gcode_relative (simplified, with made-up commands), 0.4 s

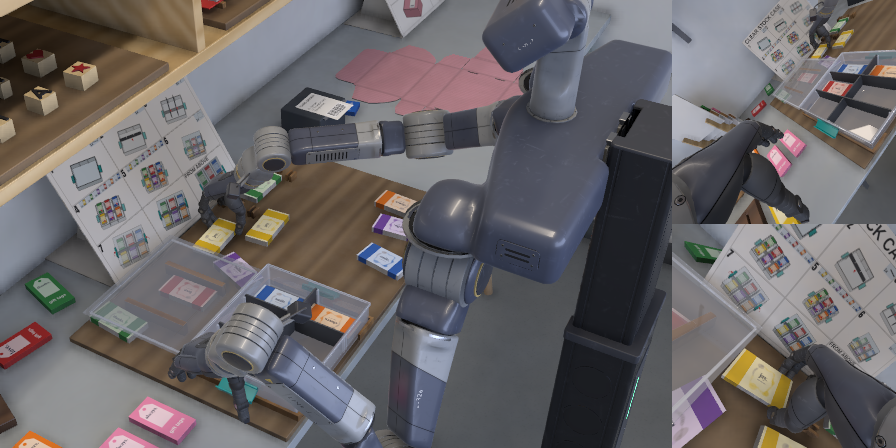R 674 -61 36, 0 -1 -100, 100 7 0, 46, tips 15 15 124, 24 75 125, 7 75 125, -10 40 61, -21 40 55. L 342 402 173, 0 0 -100, -94 34 0, 96, tips 15 12 123, 21 -106 124, 4 -106 125, -13 -107 122, -28 -104 102. Base. Camera -250 1098 1188, 39 -68 -62, -87 -50 0

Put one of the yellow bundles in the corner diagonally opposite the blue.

T1 G91 G1 X-30.3 Y21.4 Z55.8 A-2.7 B-2.9 C8.4 S31.0
T1 M100 (ring) 0.1 0.9 -3.0
T1 M100 (little) -0.4 1.3 -2.2
T2 G91 G1 X0.1 Y-0.4 Z0.1
